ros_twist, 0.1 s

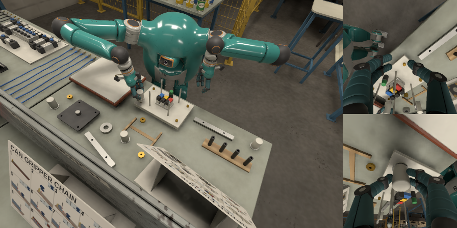R 377 -141 96, -3 29 -96, -100 -6 1, 27, tips 0 -22 145, 12 21 146, -12 23 146. L 330 174 153, 0 0 -100, 95 30 0, 32, tips 0 25 145, 12 -25 147, -12 -24 146. Base. Camera 1008 22 765, -62 1 -79, -9 99 8

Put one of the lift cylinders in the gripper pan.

right_twist: {linear: {x: -0.002, y: -0.009, z: -0.017}, angular: {x: 0.00, y: 0.00, z: 0.00}}
right_gripper: {position: 0.012}
right_thumb: {thumb_x: 0.000, thumb_y: 0.000, thumb_z: 0.000}
right_index: {index_x: 0.000, index_y: 0.000, index_z: 0.000}
right_middle: {middle_x: 0.000, middle_y: 0.000, middle_z: 0.000}
left_twist: {linear: {x: 0.000, y: 0.000, z: 0.000}, angular: {x: 0.00, y: 0.00, z: 0.00}}
left_gripper: {position: 0.033}
left_thumb: {thumb_x: 0.000, thumb_y: 0.000, thumb_z: 0.000}
left_index: {index_x: 0.000, index_y: 0.000, index_z: 0.000}
left_middle: {middle_x: 0.000, middle_y: 0.000, middle_z: 0.000}
cmd_vel: {linear: {x: 0.000, y: 0.000}, angular: {z: 0.00}}
